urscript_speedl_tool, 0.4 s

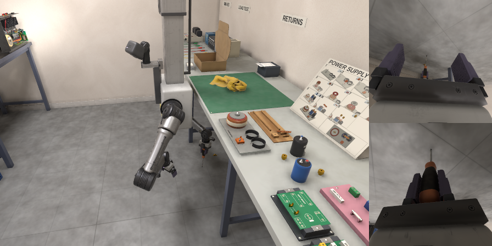R 171 1266 1599, -9 99 -11, 78 0 -63, 29. L -108 1149 1231, 20 95 23, -76 0 65, 94. Base. Camera 1429, 0 52 85, 100 0 0

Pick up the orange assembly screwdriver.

speedl(in_tool([0.097, 0.014, -0.092, 0.02, 0.05, 0.15]), a=5) # right
rq_move(255) # right
speedl(in_tool([0.000, 0.000, 0.000, 0.00, 0.00, 0.00]), a=5) # left
rq_move(0) # left
set_base([0.000, 0.000, 0.000])
